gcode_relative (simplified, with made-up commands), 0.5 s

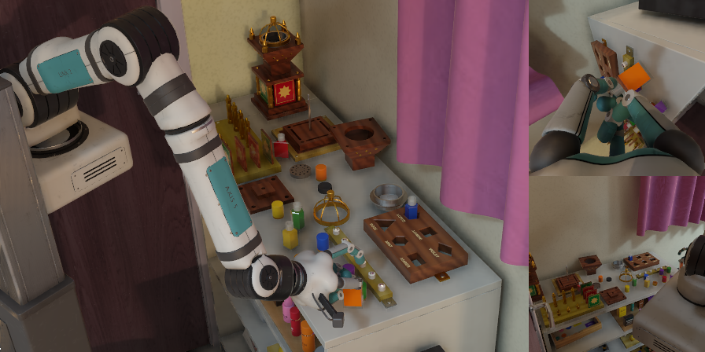R 296 -532 100, 84 -11 -54, -7 95 -29, 14, tips 0 -13 147, -21 7 88, -10 -13 112, -8 13 148, -39 -13 146. Base. Camera -594 -1286 1115, 57 61 -55, 69 -72 -8

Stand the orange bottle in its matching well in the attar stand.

G91 G1 X81.7 Y-6.3 Z5.1 A0.7 B-0.5 C-25.4 S0.4
